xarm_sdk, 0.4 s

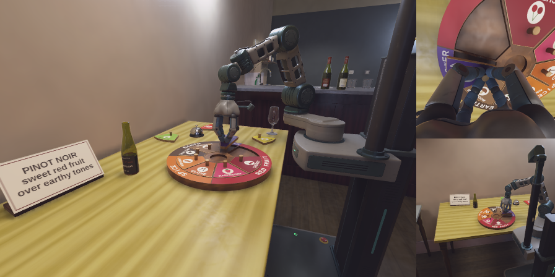R 458 147 79, 1 12 -99, 71 70 9, 9, tips 0 -15 157, 14 0 158, 0 13 157, -15 0 157. Base. Camera 273 949 342, 30 -90 -31, -95 -31 0
arm.set_servo_cartesian([458.2, 147.1, 78.5, 174.9, -4.6, 134.9])
arm.set_gripper_position(49)
arm.move_thumb(0.0, -14.8, 156.9)
arm.move_index(14.0, 0.0, 157.5)
arm.move_middle(0.0, 13.4, 157.3)
arm.move_ring(-14.7, 0.0, 156.7)
base.move(0.0, 0.0, 0.0)

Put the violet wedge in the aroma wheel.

arm.set_servo_cartesian([458.2, 147.0, 69.2, 170.7, -10.4, 135.0])
arm.set_gripper_position(0)
arm.move_thumb(0.0, -4.7, 151.9)
arm.move_index(-3.1, 1.0, 148.5)
arm.move_middle(-2.0, -2.7, 148.2)
arm.move_ring(-3.3, 1.0, 150.4)
base.move(0.1, 0.0, 0.0)
